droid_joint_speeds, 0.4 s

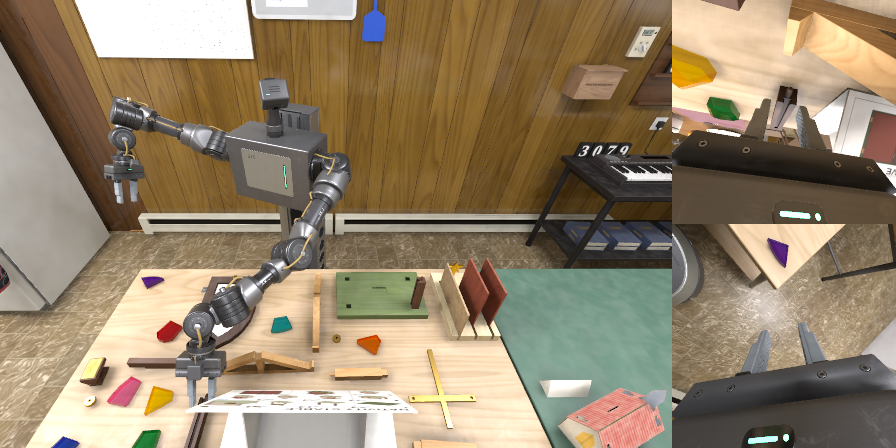R joints 143 68 -112 131 -83 14 -115, 438 -399 251, 40 8 -91, 92 -5 40, 39. L joints 70 3 -37 34 -32 -66 77, 827 202 33, 53 22 -82, -38 93 0, 37. Torso joints 621. Base. Camera 1025 637 882, -73 -29 -62, -38 93 1

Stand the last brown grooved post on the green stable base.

[0.00, 0.00, 0.00, 0.00, 0.00, 0.00, 0.00, 0.64, 0.03, -0.04, -0.04, -0.18, 0.12, 0.12, -0.09, 0.67, 0.000, 0.000, 0.000, 0.000]
